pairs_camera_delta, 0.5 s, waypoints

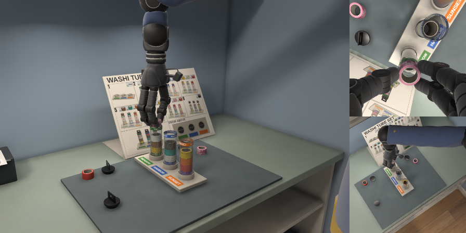R -59 6 951, -2 95 30, -47 26 -84, 23, tips 0 -23 176, 15 23 178, -15 21 178. Base. Camera 442, 1 -96 -29

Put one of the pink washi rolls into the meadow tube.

position x=+0 y=+1 z=+0 grip=+4 thumb thumb_x=+0 thumb_y=-3 thumb_z=+0 index index_x=+0 index_y=+2 index_z=+0 middle middle_x=+0 middle_y=+2 middle_z=+0 | base forward=+0 left=+0 turn_left=+0.0
